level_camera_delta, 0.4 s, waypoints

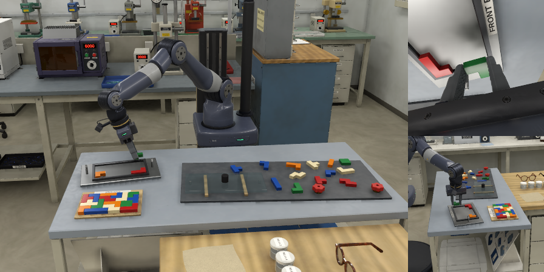R -262 656 1429, 30 95 7, -23 1 97, 35. Base. Camera 716, 0 38 92, 100 0 0

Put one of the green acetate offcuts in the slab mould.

R500506499500499500495 B500500500
